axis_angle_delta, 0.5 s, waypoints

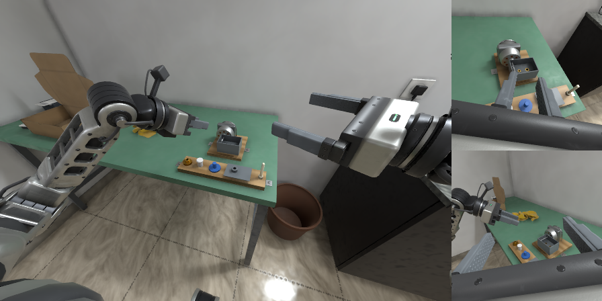R 387 -24 301, 51 86 -7, 85 -50 15, 110. L 467 213 204, 80 -33 -51, -39 -92 -2, 31. Camera 122 26 411, 75 23 -62, 30 -95 0

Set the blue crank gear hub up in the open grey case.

right position: 0.0 0.0 0.0
left position: -1.2 -2.5 -13.2; rotation: 0.27 0.93 0.24 10.7
